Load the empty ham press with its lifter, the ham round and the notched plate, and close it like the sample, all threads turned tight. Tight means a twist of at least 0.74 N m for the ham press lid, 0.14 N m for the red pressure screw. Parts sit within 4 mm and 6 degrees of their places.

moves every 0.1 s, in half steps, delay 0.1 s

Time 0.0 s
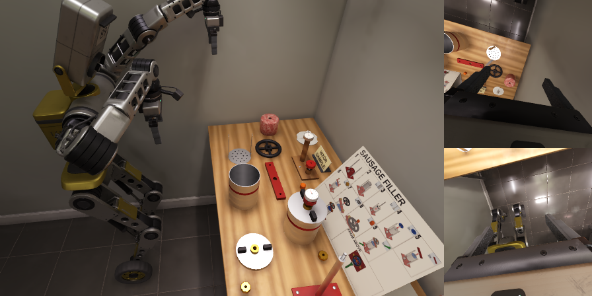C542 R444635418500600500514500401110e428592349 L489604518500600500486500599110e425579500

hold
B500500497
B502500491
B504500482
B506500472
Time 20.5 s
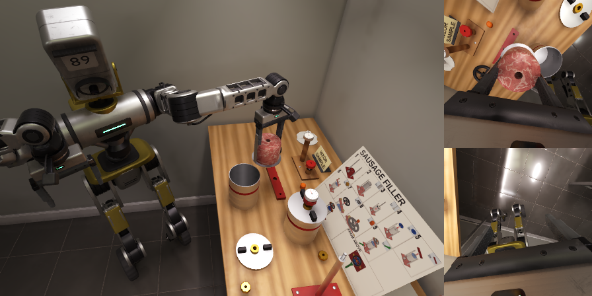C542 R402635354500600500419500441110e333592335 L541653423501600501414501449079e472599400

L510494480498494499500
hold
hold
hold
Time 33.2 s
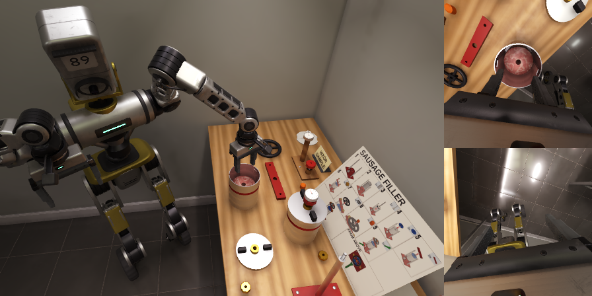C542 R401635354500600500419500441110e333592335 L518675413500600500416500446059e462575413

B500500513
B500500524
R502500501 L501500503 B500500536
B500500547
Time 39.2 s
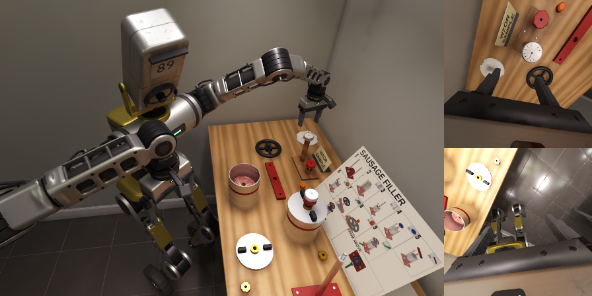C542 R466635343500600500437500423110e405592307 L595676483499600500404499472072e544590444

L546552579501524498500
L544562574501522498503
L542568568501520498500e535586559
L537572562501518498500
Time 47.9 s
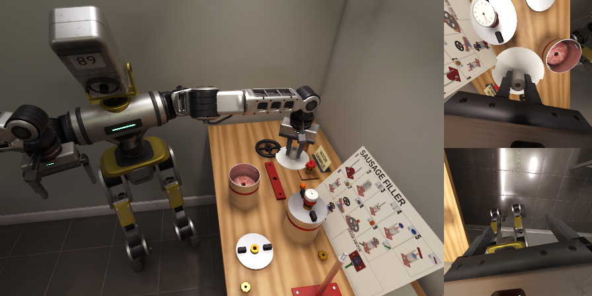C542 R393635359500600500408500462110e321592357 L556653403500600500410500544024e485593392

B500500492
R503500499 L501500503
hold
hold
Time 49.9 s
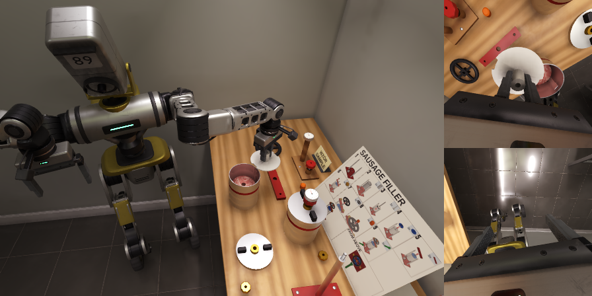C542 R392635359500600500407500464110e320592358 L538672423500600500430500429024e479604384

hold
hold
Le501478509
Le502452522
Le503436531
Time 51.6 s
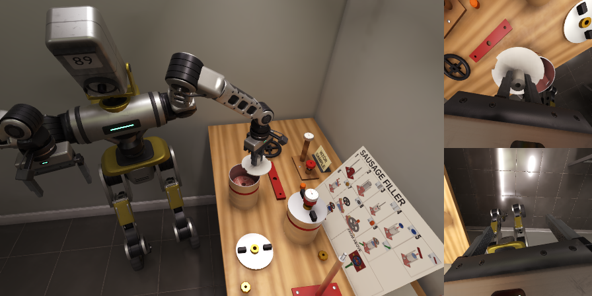C542 R391635359500600500407500464110e320592358 L525674417500600500430500429024e470575402

L449520475e461504489
L473528487e490506492
L490528494e509506493
L496524499e513506494
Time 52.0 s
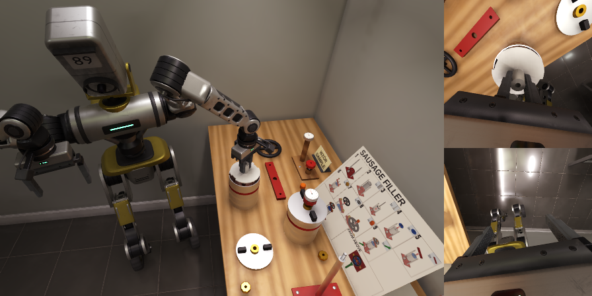C542 R392635359500600500407500464110e320592358 L518679413500600500430500429024e466576400

L500518500e512504496
L500514500e512504498
L500508500e507502499
Le502500501
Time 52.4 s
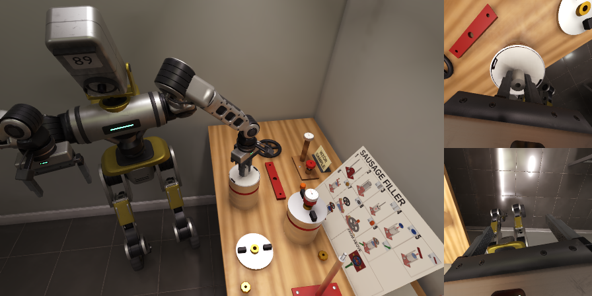C542 R392635359500600500407500464110e320592358 L518682413500600500430499429024e468577399

hold
hold
L502512501
L502524501
L500536500
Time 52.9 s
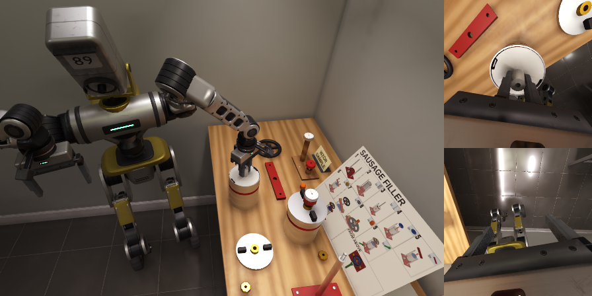C542 R391635359500600500407500464110e320592358 L518684413500600500430499429024e471578398

L498538499
L500538500e532512496
L500534500e530510499
L500528500e524510499
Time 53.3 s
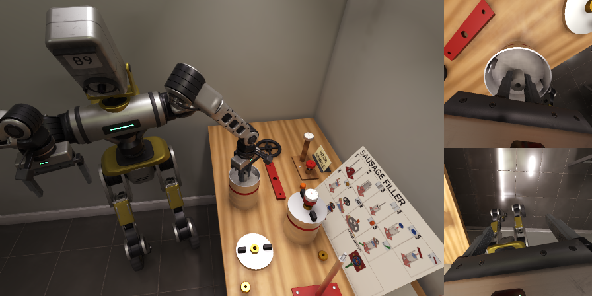C542 R392635359500600500407500464110e320592358 L518692413500600500430499429024e477581397

L500518500e518508499
L500510500e509504499
Le503502499
hold
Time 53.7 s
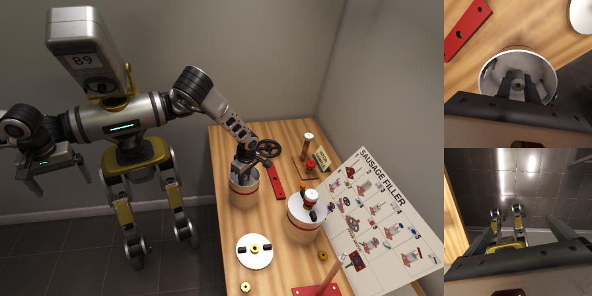C542 R392635359500600500407500464110e320592358 L518696413500600499430499429024e479582397

hold
L500500500500500500525
hold
hold
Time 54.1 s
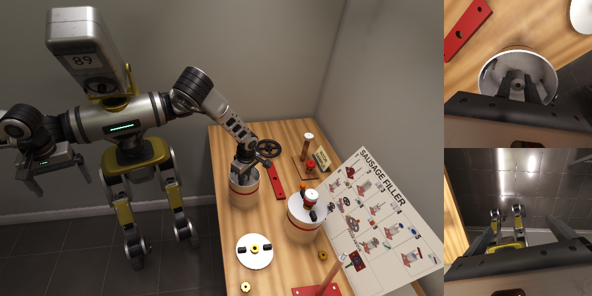C542 R392635359500600500407500464110e320592358 L518696413500600500430499429042e479582397

hold
L500496500
L500486500
L500470500
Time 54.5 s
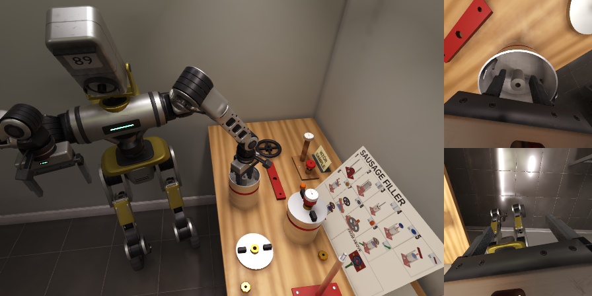C542 R392635359500600500407500464110e320592358 L518696413500600500430499429049e479582397

L501442498e451476509
L502418494e435470513
L503414475502498501500e426480507
L507426449502498501508e434498497
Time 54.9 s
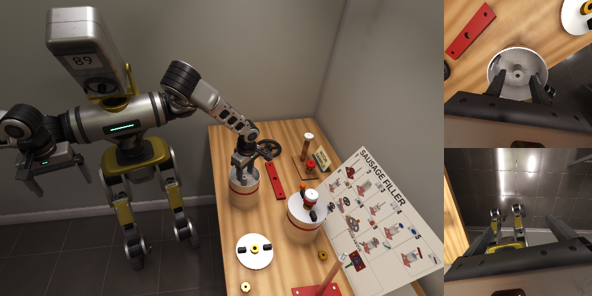C542 R391635359500600500407500464110e320592358 L518682412500600500430500429049e466577399

L510460422500496500500e457516483
L513492404500496500511e486524477
L515516398500496500500e502530473
L515526398500496500504e510538470
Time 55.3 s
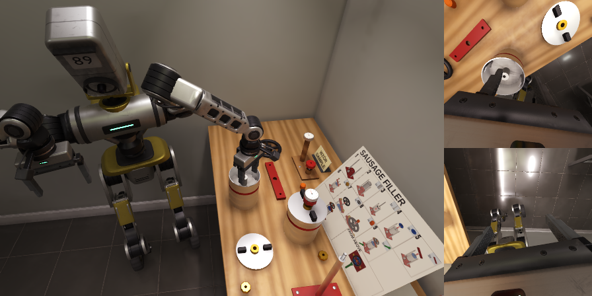C542 R391635359500600500407500464110e320592358 L520675395500600501432500427062e460581395

L512534401500496500500e513546467
L513542404498496499504e518550466
L513550408498496499500e522556466
L513556413498496499503e526560467
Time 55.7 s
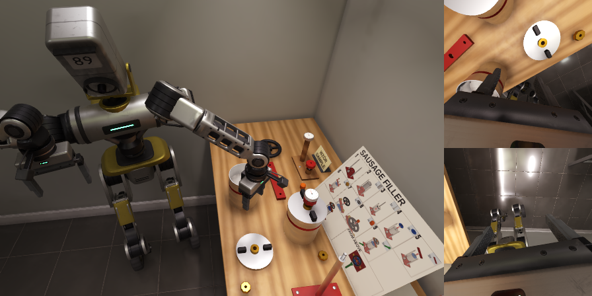C542 R391635359500600500407500464110e320592358 L523683374500600501434501425070e464592387

L512562416498496499500e529564471
L512568423498496499500
L509576439498496499500e519578473
L507578460e515576478
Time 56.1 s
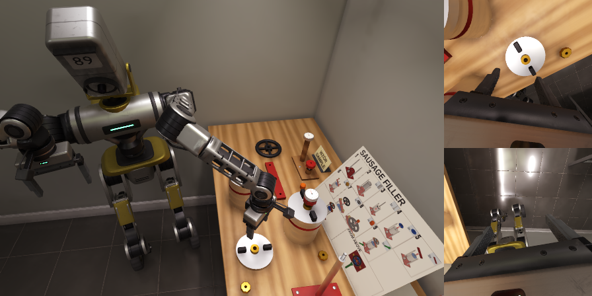C542 R391635359500600500407500464110e320592358 L525696357500600501436500423073e469607381

L504564480e513552488
L502542494
L502520501
hold
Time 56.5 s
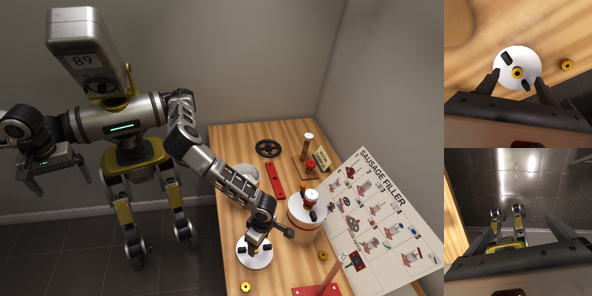C542 R392635359500600500407500464110e320592358 L526708353500600500437500422073e471615379

L500500500500500500500
hold
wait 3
L494508504500502500477
L488518508500502500473
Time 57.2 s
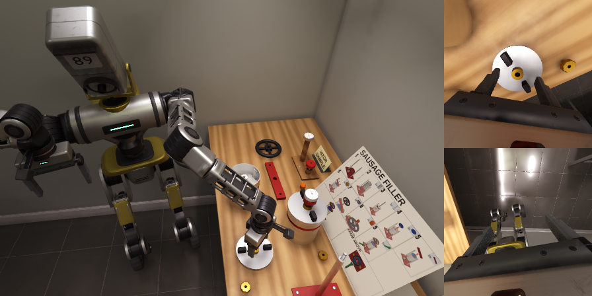C542 R392635359500600500407500464110e320592358 L526709353500600500437500423071e471615379

L488530508500502500500
L494536504
L499536502
L500528500
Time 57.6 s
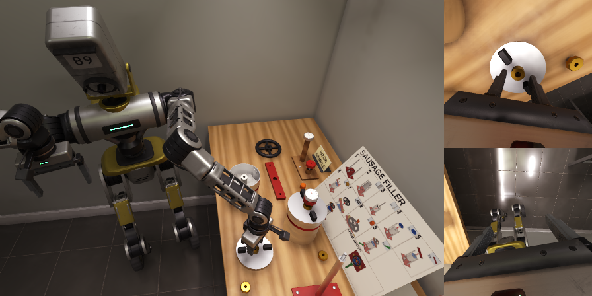C542 R392635359500600500407500464110e320592358 L524715354500600500436500423046e471619379

L500516500
L500506500498500499470
hold
L500502500
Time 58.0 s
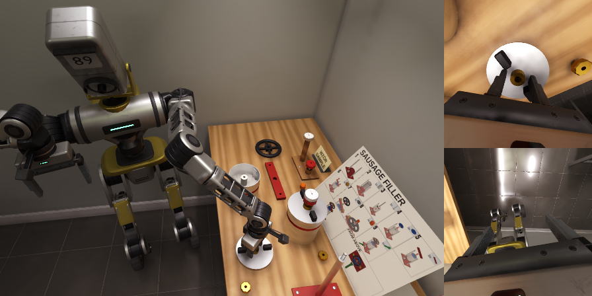C542 R392635359500600500407500464110e320592358 L524718355500600500436500423029e471620379

hold
hold
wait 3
Le516486504
Le527472509
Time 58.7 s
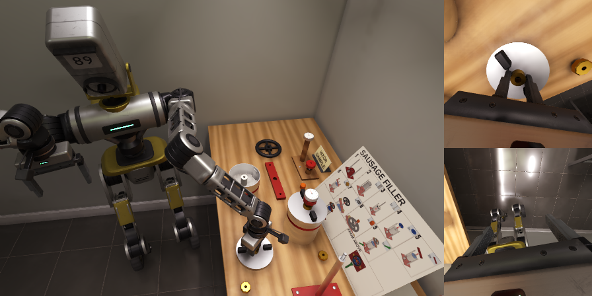C542 R391635359500600500407500464110e320592358 L524718355500600500436500423029e472619379

Le533474509
L500498500e527478509
L500486500499500502500e509482506
L500464500
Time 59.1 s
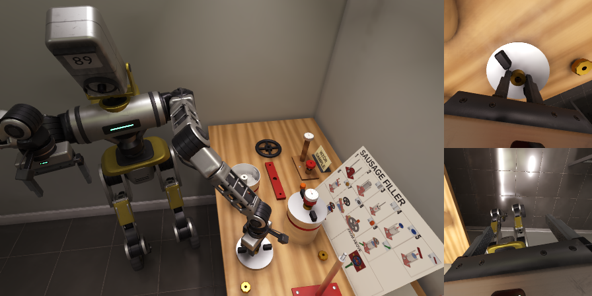C542 R392635359500600500407500464110e320592358 L524718355500600500436500423029e476614381

L501434498
L500412500
L500400504e477438514
L497398512502498501500e477434521
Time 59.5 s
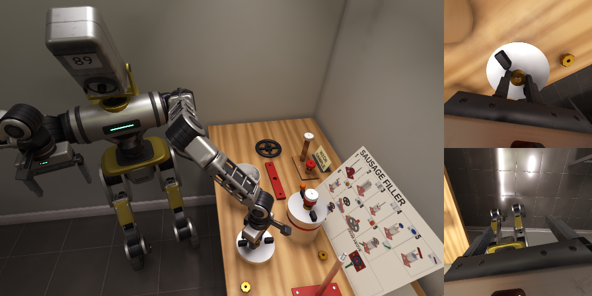C542 R392635359500600500407500464110e320592358 L524701355500600499436499423029e472604382

L493402527502494501500e473434524
L491410544500490500500e465436527
L487420559500488500500e464438531
L484430573500486500500e463444533
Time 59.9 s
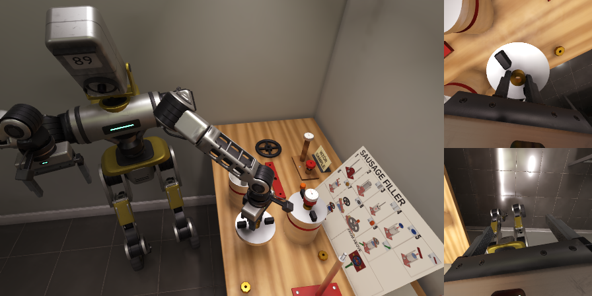C542 R392635359500600500407500464110e320592358 L522682364500600500441500419029e465590388

L480442582502484501500e466444536
L480454587502482501500e477442542
L480472589500480500500e485450543
L482486583500482500500e486464535
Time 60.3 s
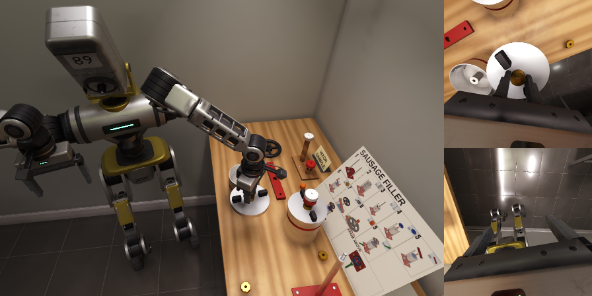C542 R392635359500600500407500464110e320592358 L519672379500600500450500413029e460581395

L486494561502488501500e489480522
L492496536502494501500
L496500516
L499500504500498500500
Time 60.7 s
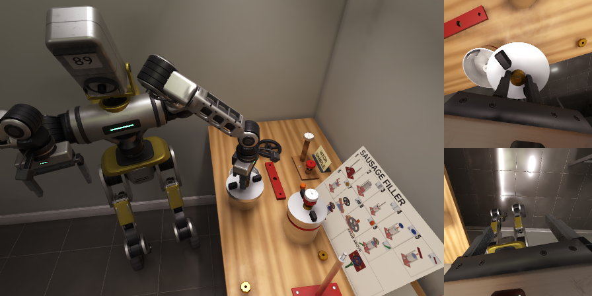C542 R392635359500600500407500464110e320592358 L516671391499600500457500410029e458575400

hold
L501498498
hold
hold
L501500513
